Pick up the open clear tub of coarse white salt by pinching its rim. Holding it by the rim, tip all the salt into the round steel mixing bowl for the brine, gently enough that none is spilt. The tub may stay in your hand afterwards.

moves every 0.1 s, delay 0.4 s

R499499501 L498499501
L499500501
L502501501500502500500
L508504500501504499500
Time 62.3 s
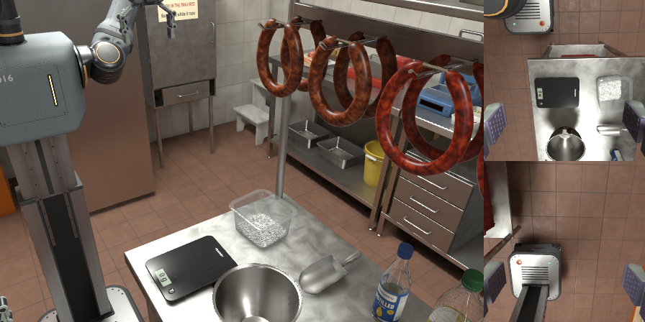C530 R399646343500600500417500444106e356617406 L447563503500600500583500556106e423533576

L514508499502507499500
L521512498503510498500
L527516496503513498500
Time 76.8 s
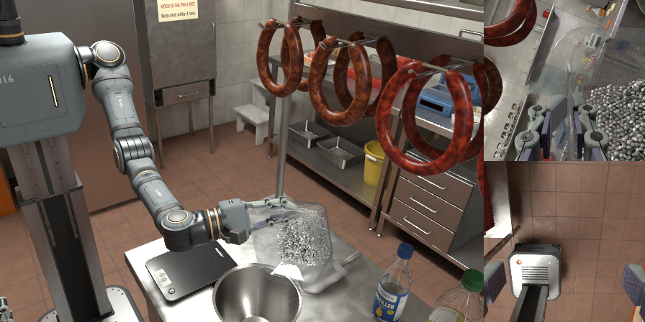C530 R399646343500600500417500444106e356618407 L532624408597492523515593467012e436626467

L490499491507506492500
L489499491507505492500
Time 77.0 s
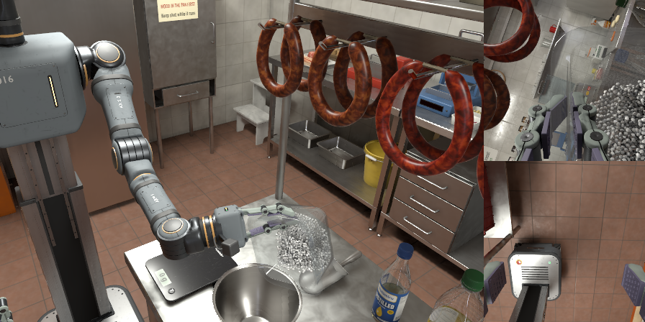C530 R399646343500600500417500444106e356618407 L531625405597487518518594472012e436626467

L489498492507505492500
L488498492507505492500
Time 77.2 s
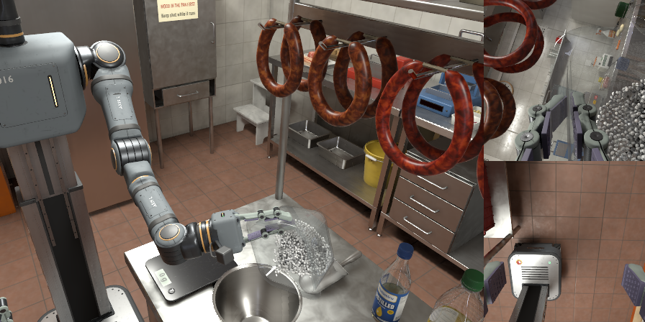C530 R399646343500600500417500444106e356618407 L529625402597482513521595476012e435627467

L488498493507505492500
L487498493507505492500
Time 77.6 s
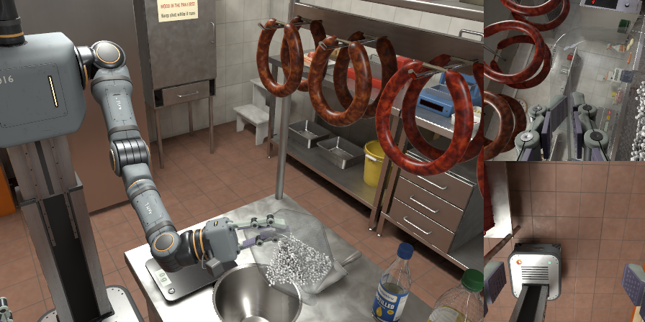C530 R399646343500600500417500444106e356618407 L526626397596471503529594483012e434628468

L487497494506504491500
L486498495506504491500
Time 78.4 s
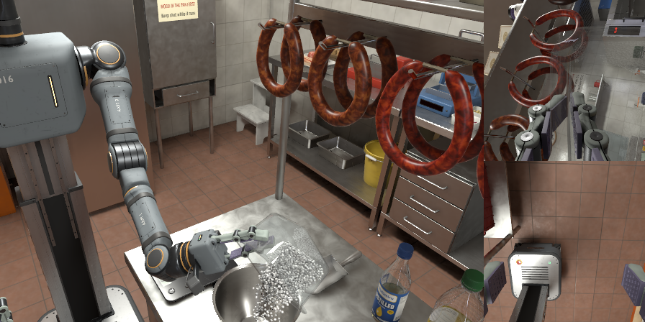C530 R399646343500600500417500444106e356618407 L517628390588455486544589493012e432631469

L484501497505505491500
L483501497505505491500
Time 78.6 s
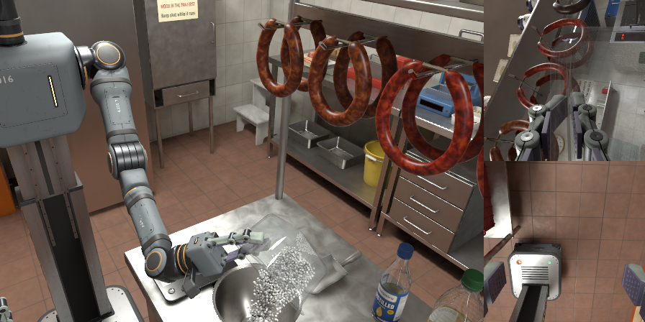C530 R399646343500600500417500444106e356618407 L516628389586452482548588494012e431632470

L482502497506505490500
L484502498506504490500
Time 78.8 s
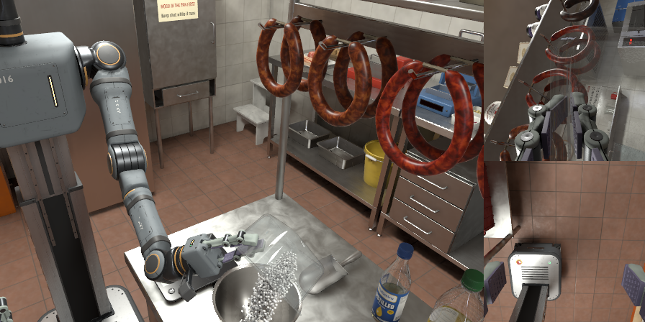C530 R399646343500600500417500444106e356618407 L512628388582447477554584497012e431633471

L486501499504504491500
L491500501502503494500
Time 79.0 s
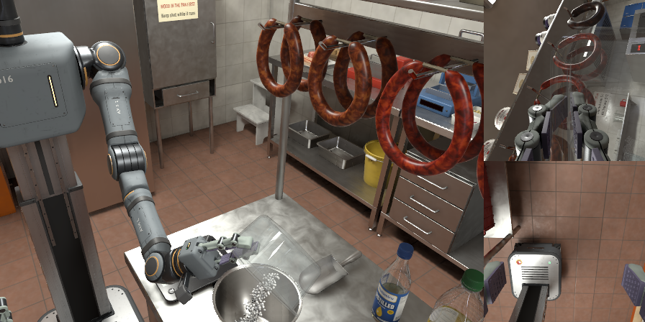C530 R399646343500600500417500444106e356618407 L510629387578444473558581498012e430634472

L495498502501501497500
hold
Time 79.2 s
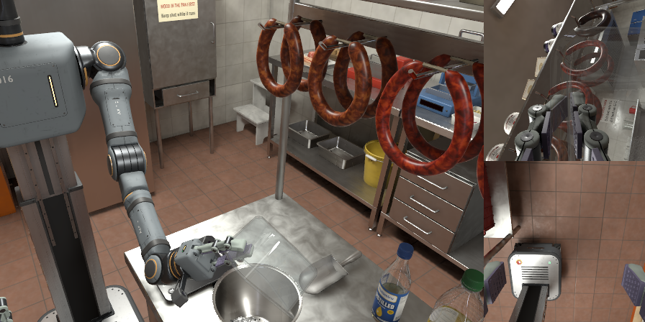C530 R399646343500600500417500444106e356618407 L507630386574440468562578499012e430635473

hold
L498497502
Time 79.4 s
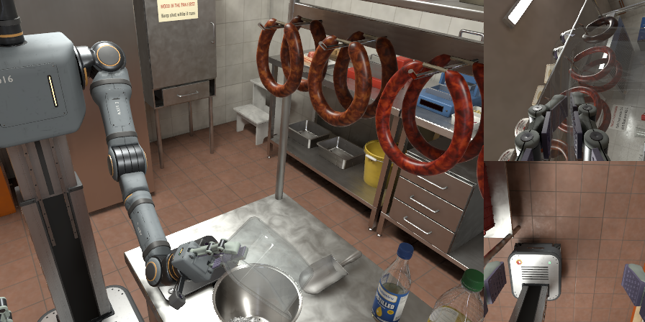C530 R399646343500600500417500444106e356618407 L505631385570438465566575500012e430636473

hold
hold
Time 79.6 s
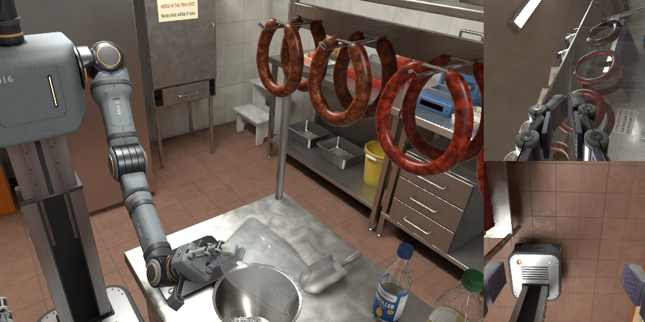C530 R399646343500600500417500444106e356618407 L503631385568436463568573499012e430636474

L505494504498498503500
L513492507496496507500
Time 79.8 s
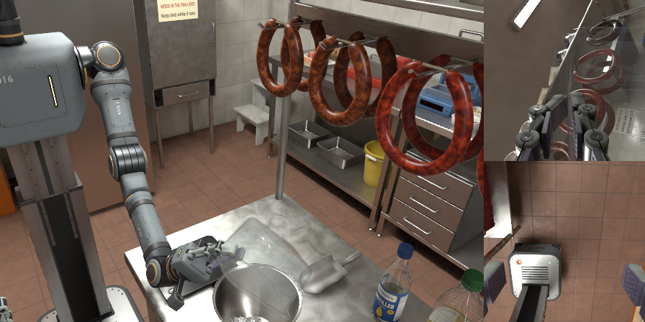C530 R399646343500600500417500444106e356618407 L503631385568436464568573499012e430636474

L523489511492493513500
L530489515489491517500
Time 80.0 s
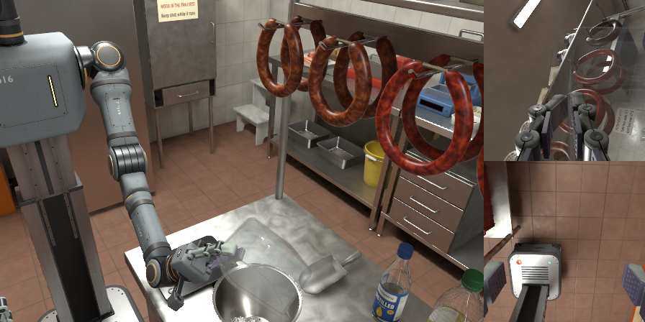C530 R399646343500600500417500444106e356618407 L503631385568436464568573499012e430636473

L534488518486489520500
L534490521485488520500
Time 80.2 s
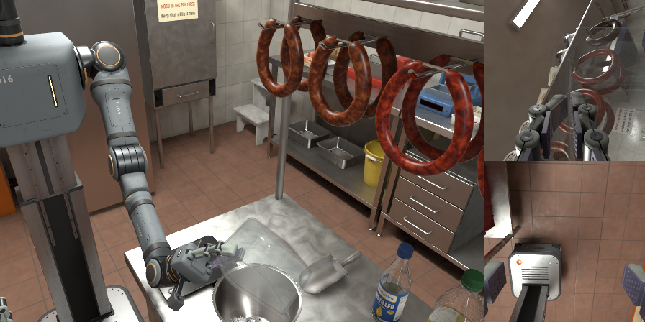C530 R399646343500600500417500444106e356618407 L504631385569437464567574499012e430636473

L532490525484487520500
L530491529483487519500
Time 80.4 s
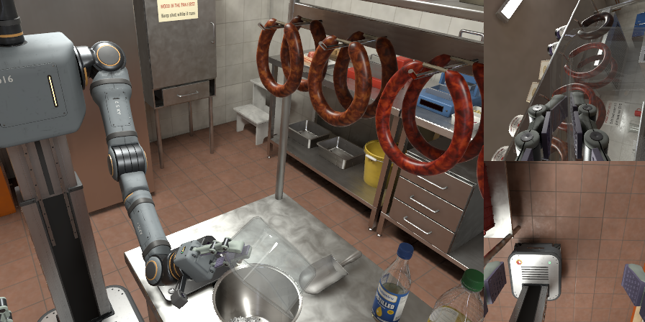C530 R399646343500600500417500444106e356618407 L508630386575441470561579499012e430635473

L526491532482486518500
L522491534482486517500
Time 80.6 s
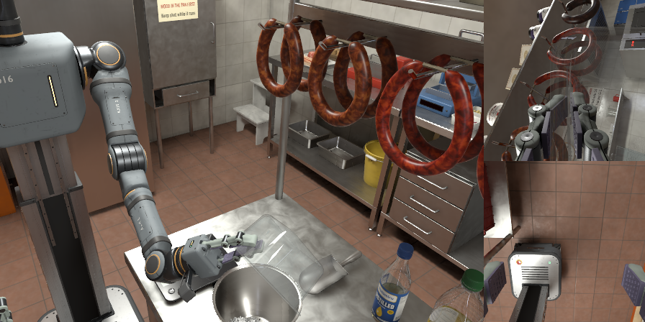C530 R399646343500600500417500444106e356618407 L514628389584450480551586496012e431633471

L518491537481485516500
L515492539480485516500
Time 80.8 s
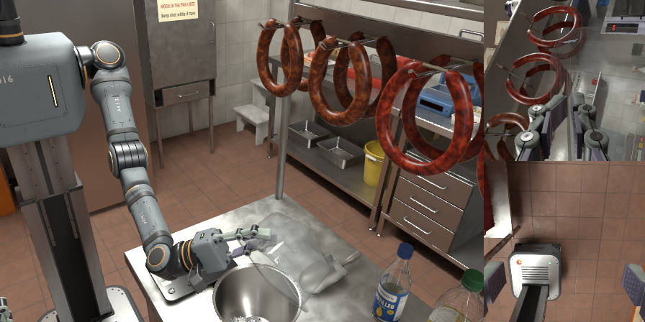C530 R399646343500600500417500444106e356618407 L519627391590457488542590492012e432630469

L512493541480484514500
L509495543479484513500
